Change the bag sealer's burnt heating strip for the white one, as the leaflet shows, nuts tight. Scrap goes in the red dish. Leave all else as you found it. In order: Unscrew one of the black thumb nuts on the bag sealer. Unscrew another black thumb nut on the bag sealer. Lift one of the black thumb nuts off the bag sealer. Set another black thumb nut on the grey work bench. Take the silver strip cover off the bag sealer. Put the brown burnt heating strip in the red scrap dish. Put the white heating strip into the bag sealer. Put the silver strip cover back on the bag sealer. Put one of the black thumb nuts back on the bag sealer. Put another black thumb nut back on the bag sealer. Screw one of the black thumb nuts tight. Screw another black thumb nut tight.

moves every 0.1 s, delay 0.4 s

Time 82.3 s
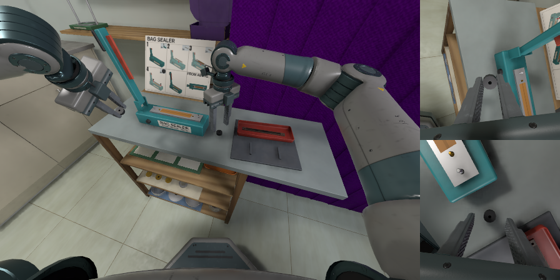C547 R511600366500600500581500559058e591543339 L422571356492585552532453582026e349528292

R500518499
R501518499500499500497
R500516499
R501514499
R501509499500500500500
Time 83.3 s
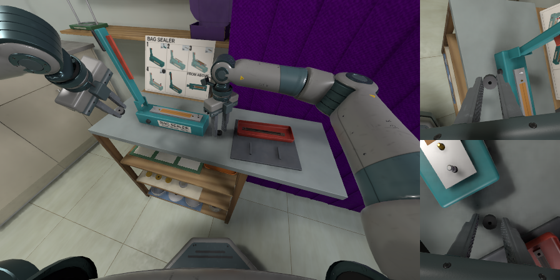C547 R510609366500600500580500560042e591549339 L422571356492585552532453582026e349528292

R501499499500500500466
hold
hold
hold
R500487499500501501500 L503500504498500500500
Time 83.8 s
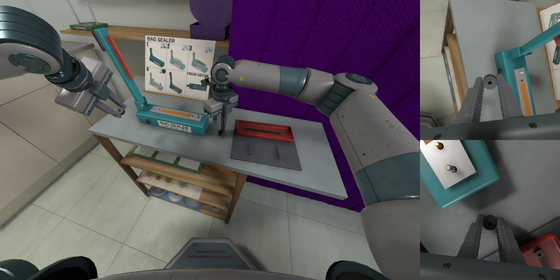C547 R510609366500600500580500559025e591549339 L422571356492585552532453582026e349528292

R500475499500502501500 L505502511495500499500
R497465501500508500500 L509504519491500499500
R494462502500515500500 L511505525488500498500
R491463503500521500500 L514506531486500498500
R490466503500523500500 L515507534485500497500
R488469503500524500500 L516507536484500497500e530495536
R486472504500524500500 L516507537484500497500
R483475505500524500500 L516506537484501497500
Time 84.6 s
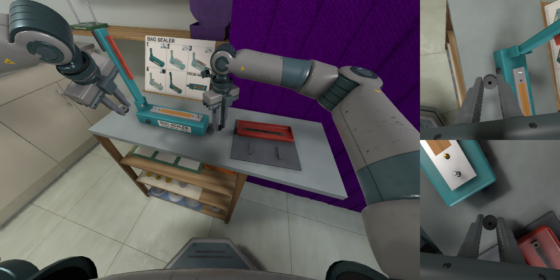C547 R509599367500600500586501551025e589542339 L425573362493590543532461587026e354527300

R481478506500524500500 L516506537484501497500
R478482507501524500500 L516506534485500498500
R476485508501525500500 L514506531487500498500
R474488508501525500500 L512506525489500499500
R474490508500524500500 L510508520491500499500
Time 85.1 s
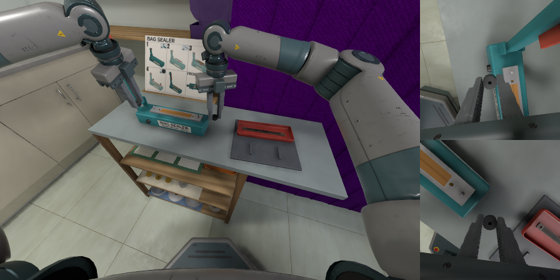C547 R503588368500600500598500520025e581534340 L431576377497598520531482593026e367525314

R474493508500522500500 L507512514494500499500
R477499507501520500500 L505516509
R484507505501515500500 L503517504
R491513502 L502515502
R497512500 L502509500500500500500
